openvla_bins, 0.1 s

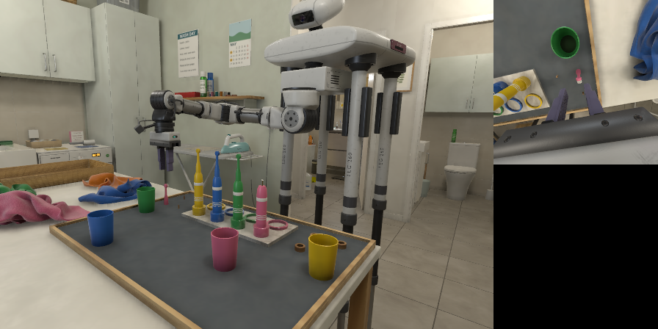R -278 8 987, 0 99 17, -78 -11 62, 32. Base. Camera 333, 2 -98 -17

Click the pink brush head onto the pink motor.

128 135 130 128 128 128 74 128 128 128
